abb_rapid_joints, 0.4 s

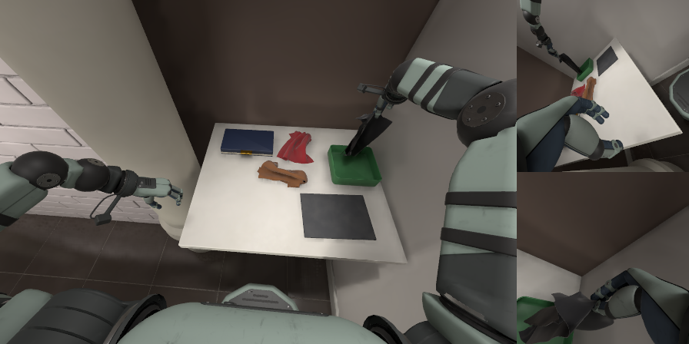R joints 125 12 8 61 28 -22 0, 695 -342 251, 5 -2 -100, 87 -49 5, 0, tips 9 32 105, 19 41 105, 5 45 106, -9 36 47. L joints 153 90 30 125 59 -19 -115, 362 288 153, 1 0 -100, -41 91 -1, 40, tips 13 -13 105, 20 -65 106, 5 -65 105, -8 -34 56. Torso joints 787. Base. Head 5 54. Camera 127 7 670, 58 5 -81, 8 -100 0
T_ROB_R: MoveAbsJ [125.2,11.8,8.1,60.6,27.6,-21.6,-0.3], vmax, fine, tool0;
T_ROB_R: g_MoveTo 0.0;
T_ROB_R: Set_thumb [8.6,31.9,105.0];
T_ROB_R: Set_index [19.4,40.6,104.9];
T_ROB_R: Set_middle [5.0,44.8,106.3];
T_ROB_R: Set_ring [-8.5,36.0,46.7];
T_ROB_L: MoveAbsJ [152.9,90.1,29.9,125.4,58.5,-19.1,-114.5], vmax, fine, tool0;
T_ROB_L: g_MoveTo 39.6;
T_ROB_L: Set_thumb [12.8,-13.1,104.8];
T_ROB_L: Set_index [19.9,-65.4,105.7];
T_ROB_L: Set_middle [4.9,-65.3,105.3];
T_ROB_L: Set_ring [-8.2,-33.6,55.6];
Set_torso [787.4];
Set_base [0.0,0.0,0.0];
Set_head [4.6,54.4];

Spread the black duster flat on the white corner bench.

T_ROB_R: MoveAbsJ [121.1,9.6,7.9,55.0,30.3,-23.9,2.8], vmax, fine, tool0;
T_ROB_R: Set_thumb [17.0,67.0,85.6];
T_ROB_R: Set_index [15.4,26.5,97.4];
T_ROB_R: Set_middle [3.1,26.6,95.0];
T_ROB_R: Set_ring [-8.5,35.6,47.3];
T_ROB_L: g_MoveTo 39.5;
T_ROB_L: Set_thumb [12.9,-12.9,104.8];
T_ROB_L: Set_index [19.9,-65.6,105.7];
T_ROB_L: Set_ring [-8.2,-33.6,55.0];
Set_base [0.0,0.2,0.0];
